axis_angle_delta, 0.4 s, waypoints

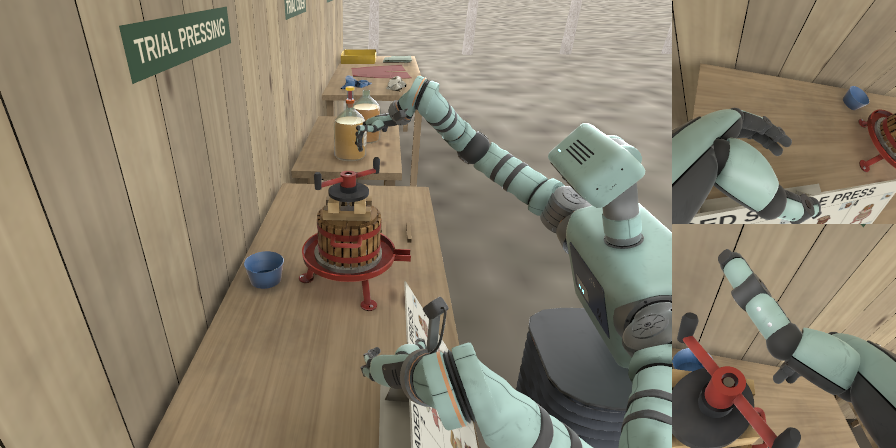R 651 -302 415, 26 11 -96, 81 -57 15, 23, tips 101 29 35, 17 58 105, 4 70 105. L 579 330 325, -21 -87 -44, -89 -1 45, 56, tips 13 -5 105, 20 -73 105, 6 -74 105. Base. Camera 614 827 816, 10 -87 -48, -99 -10 -2

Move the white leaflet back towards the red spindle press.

right position: -0.1 0.0 0.1; gripper: 2.3; thumb: 0.0 0.0 0.0; index: 0.0 0.0 0.0; middle: 0.0 0.0 -0.1
left position: -0.4 -2.8 -3.3; rotation: 0.19 0.79 -0.58 2.6; gripper: 5.6; thumb: 0.0 0.0 0.0; index: 0.0 0.0 0.0; middle: 0.0 0.0 0.0
base: 0.0 0.0 0.0
